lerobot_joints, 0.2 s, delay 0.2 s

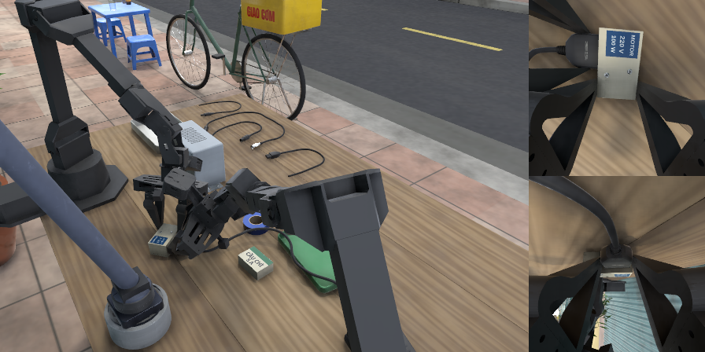R joints 72 37 85 56 42 -92, 135 107 28, -38 59 -71, -82 -57 -3, 33. L joints 64 3 129 24 45 82, 144 161 27, -23 -20 -95, -57 82 -3, 40. Camera -115 -482 577, 52 66 -54, 78 -63 -1
{"right_j1.pos": 71.6, "right_j2.pos": 36.8, "right_j3.pos": 85.3, "right_j4.pos": 55.6, "right_j5.pos": 41.5, "right_j6.pos": -91.7, "right_grip.pos": 50, "left_j1.pos": 64.1, "left_j2.pos": 3.5, "left_j3.pos": 129.1, "left_j4.pos": 24.5, "left_j5.pos": 45.3, "left_j6.pos": 81.7, "left_grip.pos": 60}

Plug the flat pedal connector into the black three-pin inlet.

{"right_j1.pos": 71.1, "right_j2.pos": 35.2, "right_j3.pos": 86.7, "right_j4.pos": 54.8, "right_j5.pos": 41.9, "right_j6.pos": -90.8, "right_grip.pos": 72, "left_j1.pos": 64.0, "left_j2.pos": 3.5, "left_j3.pos": 129.1, "left_j4.pos": 24.4, "left_j5.pos": 45.3, "left_j6.pos": 81.7, "left_grip.pos": 100}
